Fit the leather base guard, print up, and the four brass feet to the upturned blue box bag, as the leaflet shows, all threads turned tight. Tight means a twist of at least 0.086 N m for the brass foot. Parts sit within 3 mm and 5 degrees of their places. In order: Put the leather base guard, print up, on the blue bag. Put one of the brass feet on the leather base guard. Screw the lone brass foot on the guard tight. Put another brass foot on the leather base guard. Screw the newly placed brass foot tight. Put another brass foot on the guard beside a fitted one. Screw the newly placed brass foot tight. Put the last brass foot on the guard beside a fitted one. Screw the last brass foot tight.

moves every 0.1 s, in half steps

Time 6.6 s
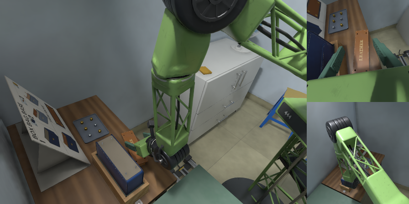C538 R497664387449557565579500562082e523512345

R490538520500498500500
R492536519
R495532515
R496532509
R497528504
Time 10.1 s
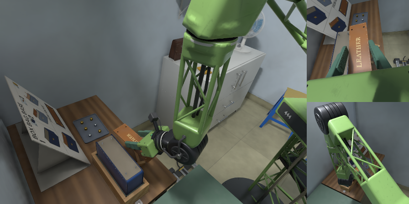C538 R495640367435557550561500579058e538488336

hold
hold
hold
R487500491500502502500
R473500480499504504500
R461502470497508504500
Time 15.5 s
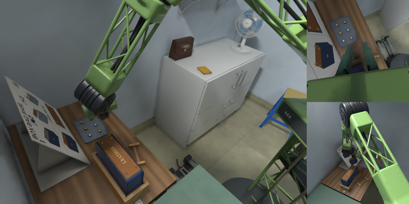C538 R462639398493584554587478544030e531491368

R464536560465506491500
R465550554463502493500
R471564543464498495500
R478578528464496495500
R486588511464494497500
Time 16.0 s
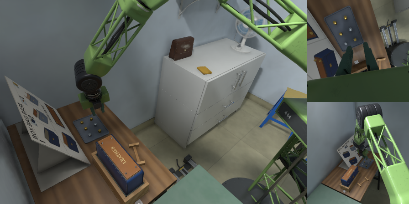C538 R453654411501597524586487549030e525503390

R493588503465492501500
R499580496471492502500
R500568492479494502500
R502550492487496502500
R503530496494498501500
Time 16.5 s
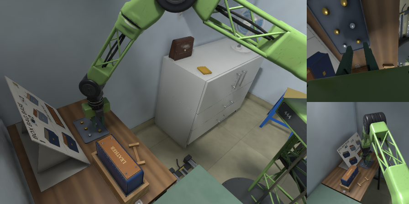C538 R452674410500600501583499555030e519517400

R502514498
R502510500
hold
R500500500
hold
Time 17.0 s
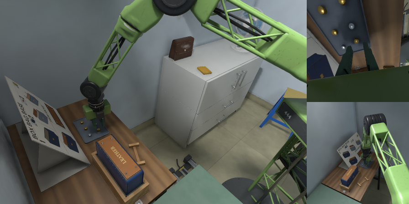C538 R452676410500600500583500556030e519519401

hold
hold
hold
R486506511500502500500
R473510521
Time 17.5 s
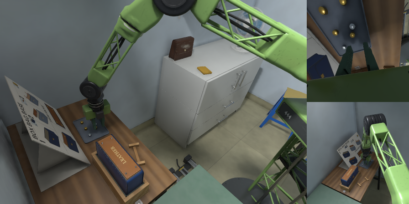C538 R451677411500600500583500555030e518520401

R475510522500502500500
R480506517500502500500
R488504510
R493504505
hold
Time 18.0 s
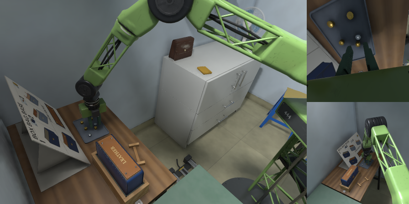C538 R446679415500600500584500554030e517525404

hold
hold
R500516500500500500495
R500530500
R500532500
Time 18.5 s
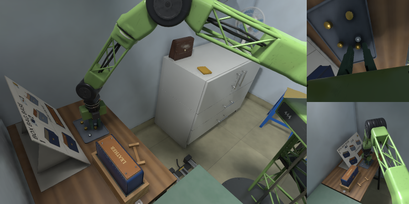C538 R446683415500600500584500554025e516528404

R500522500
R500514500
hold
hold
R500498500500500500475
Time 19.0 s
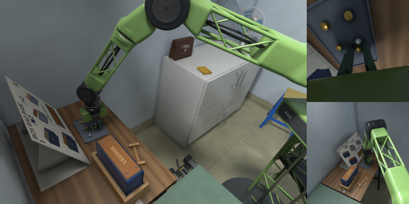C538 R446685415500600500584500554024e516530404

hold
hold
hold
hold
hold
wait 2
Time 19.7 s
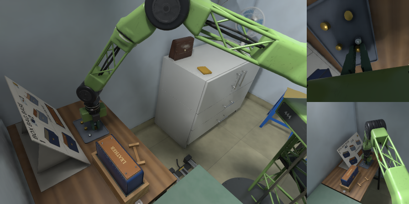C538 R446685415500600500584500554014e516530404

R500480500
R500456500500498500500
R500428500500496500500
R500412498500494500500
R505402493500494500500
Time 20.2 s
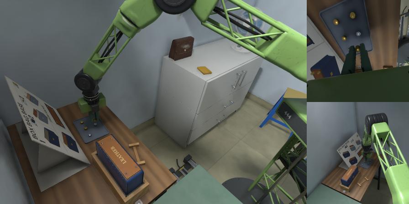C538 R446668415500600500582500557014e519519403

R511398486500494500500
R520402469498492500500
R529410455498492498500
R541430439500494498500
R548452424500494498500
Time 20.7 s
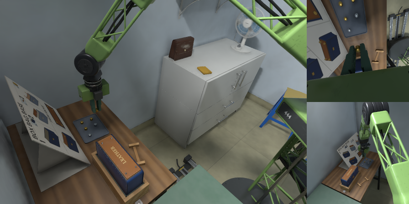C538 R455645403500600500578500562014e529496396

R554474415500492500500
R556488411500492500500
R556496413500494500500
R553500417498494498500
R547502430498494498500
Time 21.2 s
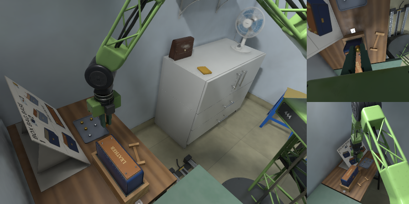C538 R470642379500600500574500567014e535484380

R538504442
R526506460500498500500
R515508476500498500500
R509506487
R503502495
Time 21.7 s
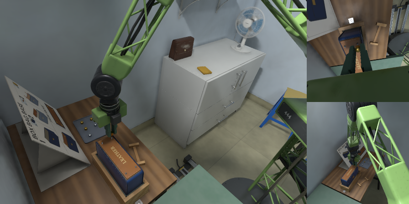C538 R475644371500600500573500569014e536482373

R500500498
hold
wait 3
R500504500
R500510502
R498512502
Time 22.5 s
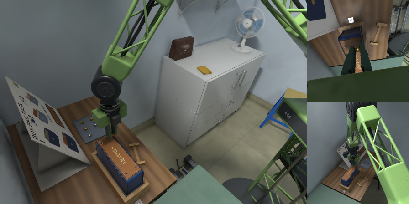C538 R475645371500600500573500569014e536483373

R500510500
R500510500
R500510500
R500510500
R502508500
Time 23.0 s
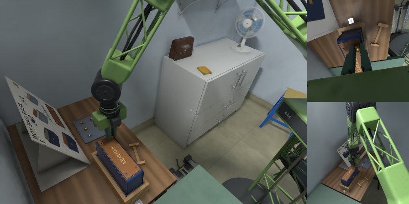C538 R475648371500600500573500569014e534485373

R500508500
R500506500
R500506500
R500504500
R500500500
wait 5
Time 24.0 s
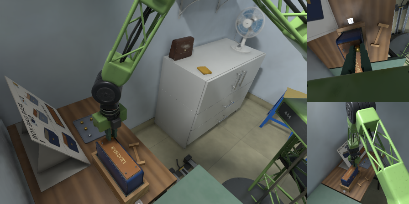C538 R475649372500600500573500569014e534486373

R500500500500504500500
R500500500500534500500
R500502500500564500500
R500502500500578500500
R500502500500580500500
